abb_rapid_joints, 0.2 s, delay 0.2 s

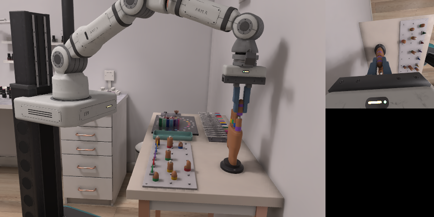R joints 7 54 55 0 72 62, 763 -87 194, -1 0 -100, -93 -36 1, 14. Torso joints 533. Base. Camera 872 -884 361, -39 89 -22, 91 41 3
MoveAbsJ [7.0,54.2,54.5,0.0,71.5,62.0], vmax, fine, tool0;
g_MoveTo 14.1;
Set_torso [533.4];
Set_base [0.0,0.0,0.0];

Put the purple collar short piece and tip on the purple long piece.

MoveAbsJ [7.0,54.0,54.1,-0.1,72.4,62.0], vmax, fine, tool0;
g_MoveTo 0.4;
